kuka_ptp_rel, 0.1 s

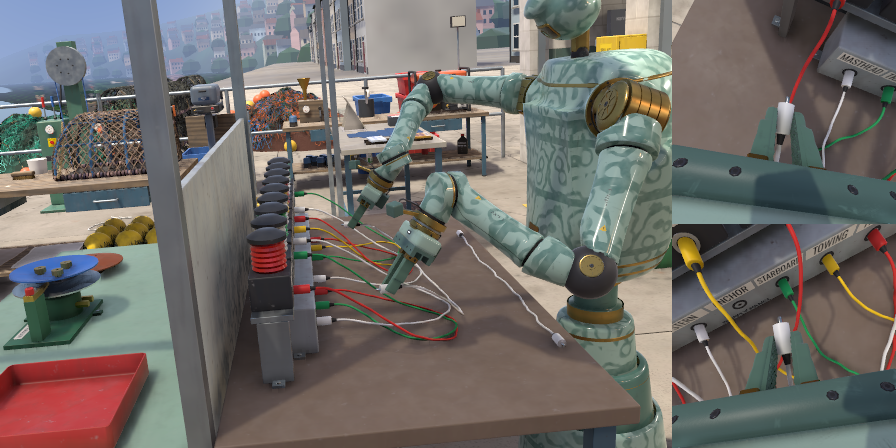R joints 107 45 -131 108 -152 65 -97, 544 -284 150, 55 -15 -82, -26 -97 0, 16. L joints 27 27 -26 117 53 -116 80, 511 236 154, 57 7 -82, 14 -99 1, 16. Torso joints 388. Base. Camera 645 1420 593, -3 -97 -25, -100 5 -7

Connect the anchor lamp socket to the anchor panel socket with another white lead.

R: PTP_REL {A1 -2.67, A2 -1.14, A3 0.11, A4 -4.09, A5 0.27, A6 -5.20, A7 -0.63}
R: GRIP(0.0)
L: PTP_REL {A1 3.51, A2 -2.53, A3 -1.61, A4 -4.01, A5 -0.22, A6 0.12, A7 -1.20}
L: GRIP(0.0)
